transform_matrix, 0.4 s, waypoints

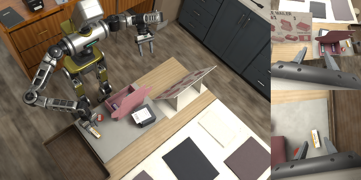R 490 -273 105, 34 5 -94, 15 -99 0, 53. L 385 222 395, 56 -15 -82, -26 -97 0, 60. Base. Camera 995 -516 1546, -33 38 -86, 64 76 9
right matrix: 0.930 0.147 0.336 0.490 0.137 -0.989 0.051 -0.273 0.340 -0.002 -0.940 0.105; gripper: 0.053
left matrix: 0.790 -0.259 0.555 0.385 -0.210 -0.966 -0.152 0.222 0.576 0.004 -0.818 0.395; gripper: 0.060
base: 0.000 0.000 0.000

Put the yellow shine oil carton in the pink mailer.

right matrix: 0.929 0.145 0.339 0.492 0.136 -0.989 0.050 -0.268 0.343 0.000 -0.939 0.032
